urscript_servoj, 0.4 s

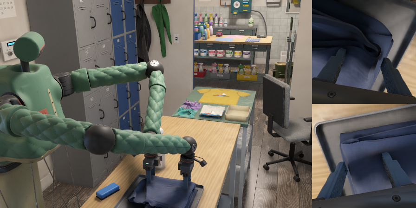R joints 90 9 -113 74 -85 70 62, 863 100 918, 0 -5 -100, 5 -100 5, 61. L joints 99 35 -124 114 85 -58 81, 669 101 917, 0 -5 -100, -5 100 -5, 61. Torso joints 783. Base. Camera 1220 -1254 1861, -33 88 -35, 94 34 -3
servoj([1.5775, 0.1523, -1.9796, 1.2905, -1.4836, 1.2184, 1.0767]) # right
rq_move(115) # right
servoj([1.7197, 0.6087, -2.1617, 1.9825, 1.4791, -1.0070, 1.4116]) # left
rq_move(114) # left
set_torso([0.783])
set_base([0.000, 0.000, 0.0000])

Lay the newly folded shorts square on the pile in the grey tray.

servoj([1.5901, 0.1230, -1.9638, 1.2728, -1.4680, 1.2430, 1.0833]) # right
servoj([1.7509, 0.6534, -2.1630, 2.0062, 1.4997, -1.0220, 1.3785]) # left
set_base([0.000, 0.000, -0.0005])
